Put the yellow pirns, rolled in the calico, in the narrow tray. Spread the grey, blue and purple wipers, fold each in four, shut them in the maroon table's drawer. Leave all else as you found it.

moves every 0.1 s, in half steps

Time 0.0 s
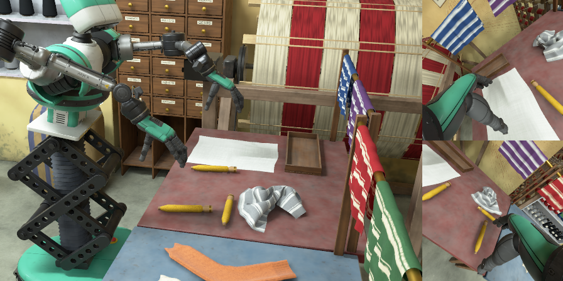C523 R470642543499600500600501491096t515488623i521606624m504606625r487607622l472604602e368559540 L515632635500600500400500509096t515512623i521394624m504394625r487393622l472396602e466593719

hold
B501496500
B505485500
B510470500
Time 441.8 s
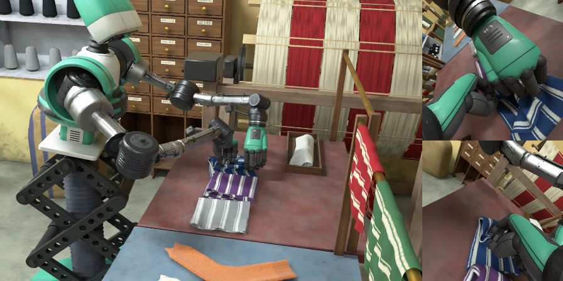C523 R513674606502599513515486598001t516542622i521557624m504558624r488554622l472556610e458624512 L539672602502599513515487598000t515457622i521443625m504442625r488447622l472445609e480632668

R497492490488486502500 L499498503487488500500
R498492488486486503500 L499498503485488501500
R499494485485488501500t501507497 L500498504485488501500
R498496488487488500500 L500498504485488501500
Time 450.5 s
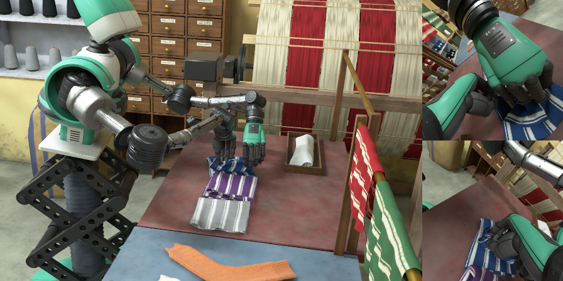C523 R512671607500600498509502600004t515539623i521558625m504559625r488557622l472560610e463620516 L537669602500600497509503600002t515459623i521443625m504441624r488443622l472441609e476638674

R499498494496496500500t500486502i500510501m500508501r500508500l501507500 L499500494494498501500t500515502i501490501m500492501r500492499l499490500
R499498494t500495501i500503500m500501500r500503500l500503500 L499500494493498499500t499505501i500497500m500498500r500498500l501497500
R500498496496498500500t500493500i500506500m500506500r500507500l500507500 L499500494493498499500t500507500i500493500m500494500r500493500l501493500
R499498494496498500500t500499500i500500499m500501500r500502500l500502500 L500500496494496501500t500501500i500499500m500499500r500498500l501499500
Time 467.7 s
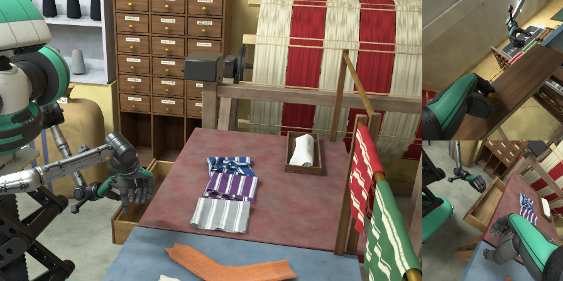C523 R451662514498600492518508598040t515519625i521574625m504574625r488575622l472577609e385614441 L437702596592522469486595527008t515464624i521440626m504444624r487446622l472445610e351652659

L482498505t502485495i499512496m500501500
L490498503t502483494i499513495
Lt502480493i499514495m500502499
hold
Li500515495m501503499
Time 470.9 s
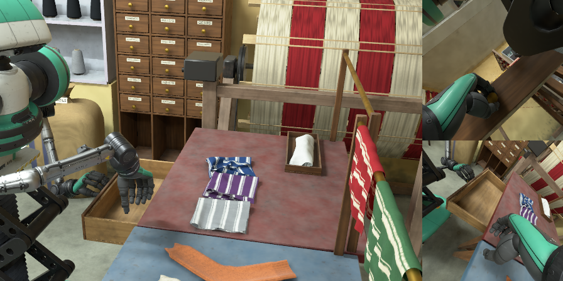C523 R451662514498600492518508598040t515519625i521574625m504574625r488575622l472577609e385614441 L414702600592522469486595527007t516465624i521440626m504445624r487447621l472445610e343645663

hold
Li499511496m500499500
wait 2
L495498503
L488496504
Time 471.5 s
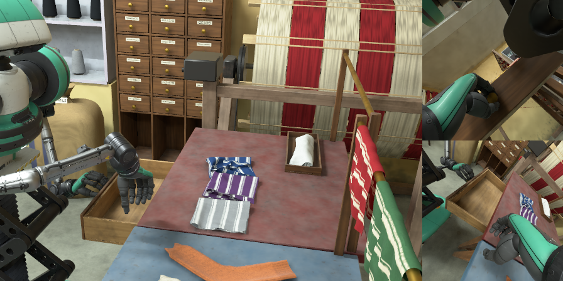C523 R451662514498600492518508598040t515519625i521574625m504574625r488575622l472577609e385614441 L414702600592522469486595527007t515465624i521440626m504444624r487447621l472445610e342645663

L485496506t502484494i500512496m500501500
L485496506
L484498504
L484498504
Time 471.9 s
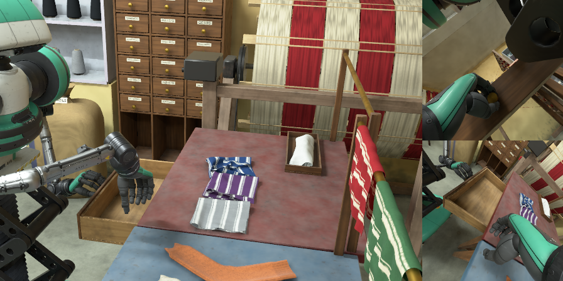C523 R451662514498600492518508598040t515519625i521574625m504574625r488575622l472577609e385614441 L411702601592522469486595527007t516465624i522441626m504445624r487447621l472445610e341644663

hold
hold
hold
L496498502t501488496i499509497
L492498502t500496499i499503499
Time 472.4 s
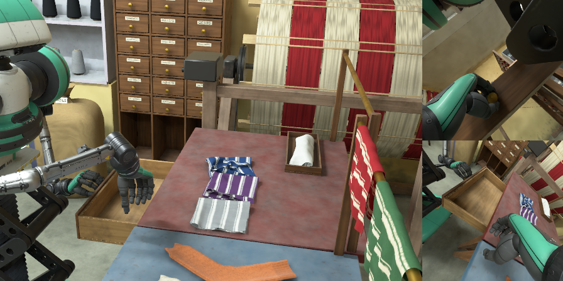C523 R451662514498600492518508598040t515519625i521574625m504574625r488575622l472577609e385614441 L410702601592522469486595527007t516465624i522441626m504445624r487447621l472445610e341644663

L490498503t500501500i500499500m500499500l500499500
L490498503
L492498502m500498500r500498500l500498500
Lt500500499i500499500m500498500r500497500l500498500
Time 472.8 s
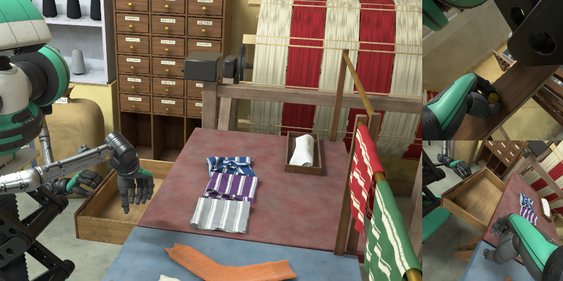C523 R451662514498600492518508598040t515519625i521574625m504574625r488575622l472577609e385614441 L408702602592522469486595527012t516468624i522438626m504443624r487446621l472443610e340643663

Lt500503499i500496499m500494500r500494500l500494500
Lt500510500i499490499m500487501r500484500l500489500
Lt500517500i499485499m500484501r500486500l500482500
Lt499513500i499489500m500487501
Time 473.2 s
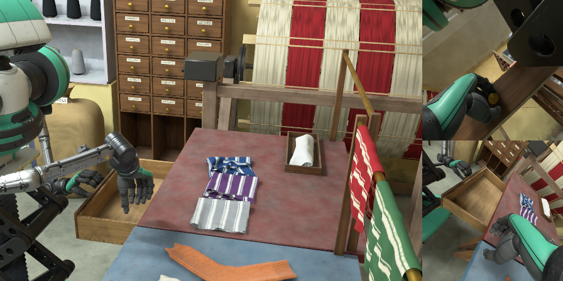C523 R451662515498600492518508598040t515519625i521574625m504574625r488575622l472577609e385614441 L408702602592522469486595527037t516479624i521426625m504430625r487431621l472429610e340643663

Lt499506500i500496500r500491500l501490499
hold
Lm500496500l500498500
Rt500499500i500501500m500501500r500501500l500501500 L501498502m500496500
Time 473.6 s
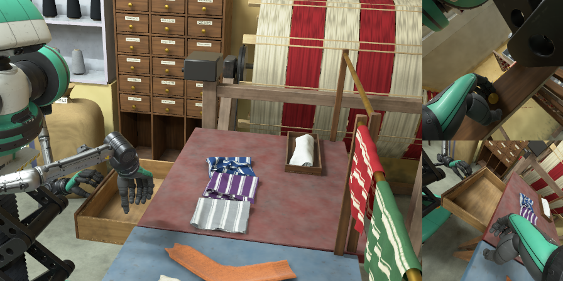C523 R451662515498600492518508598040t515519625i521575625m504574625r488575622l472577609e385614441 L408702602592522469486595527043t515482624i521425625m504425625r487425621l473422609e340643663

L501498506m500497501r500498500
L500498513m500498501
L500500521
L498494530499500503500
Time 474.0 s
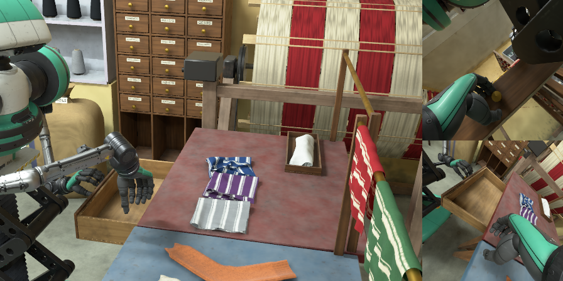C523 R451662514498600492518508598041t515519625i521575625m504575625r488576622l472578609e385614441 L408701605592522469486595527044t515482624i521425625m504423626r487424621l472422609e341642664

L497484540497502504500m500501500
L498460539494506510500
L502432529491510516500m500502500r500501500e537418562
L506410515487512523500
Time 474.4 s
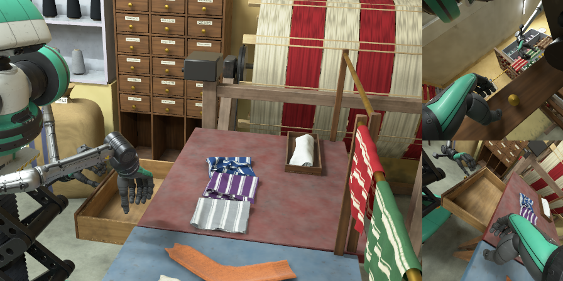C523 R451662515498600492518508598041t515519625i521575625m504575625r488576622l472578609e385614441 L408692611588529463479595524043t515482624i521425625m504424625r487424621l472422609e344631673

L510402506487514523500e598390565
L521416484493518513500e618414546
L536440461503522496500e604454521
L546464446511522483500
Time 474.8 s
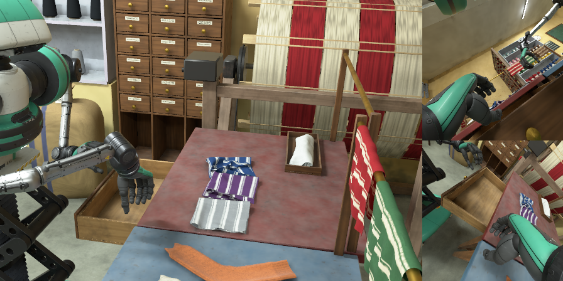C523 R451662514498600492518508598041t515519625i521575625m504575625r488576622l472578609e385613441 L413677606580533451476594525043t515482624i521425625m504425625r487424621l472422609e365614682

L546478441516522478500
L543488441516522475500
L545490440516522475500
L548490441517520477500
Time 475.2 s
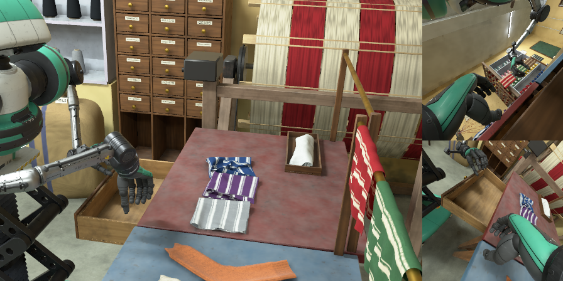C523 R451662515498600492518508598041t515519625i521575625m504575625r488576622l472578609e385613441 L422674594578526443497593538043t515482624i521425625m504425625r487424621l472422609e367618681

R504498500500504500500 L548488438519522476500
R509498500502508499500 L555488432521520484500
R513498500502512499500 L565486427521516498500
R518498500502516499500 L567486430521508514500
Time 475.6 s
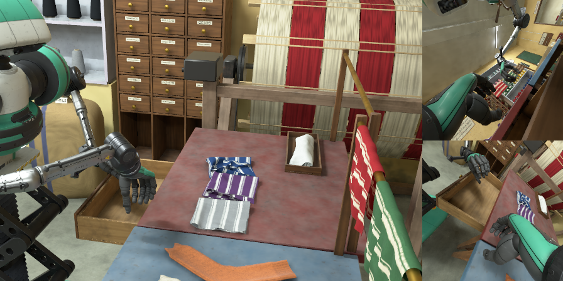C523 R453662515498600493524508597041t515519625i521575625m504575625r488576622l472578609e385613441 L433671579572529437509586550043t515482624i521425625m504425625r487424621l472422609e368625679

R522496499502522499500 L560486443518500525500
R525494500504524498500 L550488457514494531500
R525494500504526498500 L541490467513490534500
R525494500504526498500 L535492472512490535500
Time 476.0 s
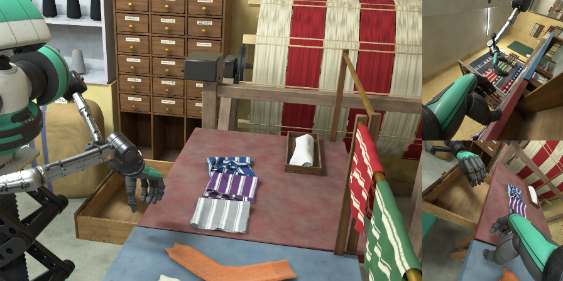C523 R458661515498600495541506591041t515519625i521575625m504575625r488576622l472578609e386613442 L443670571566550444488580559043t515482624i521425625m504425625r487424621l472422609e369629677

R528496501503526496500 L532494476509488534500
R530496500503528496500 L532494476509488534500
R528496501502528499500 L531492477508488532500
R528496501502526499500 L530490480508490532500e411632368
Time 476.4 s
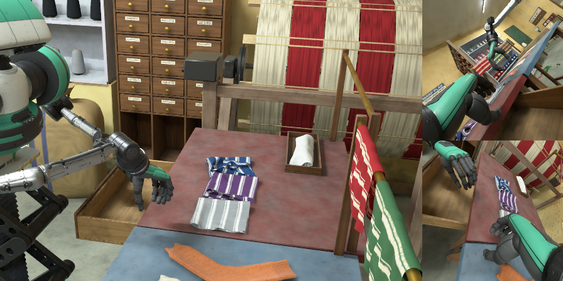C523 R464660515498600497557504582041t515519625i521575625m504575625r488576622l472578609e387613442 L449669566557567453466571562043t515482624i521425625m504425625r487424621l472422609e357646666

R528498501503526496500 L532492483509488534500e449614362
R530502502503526496500 L539496484512488535500e498588377
R531502504503526496500 L542496482511488533500
R531502504502528499500 L546496480512490532500
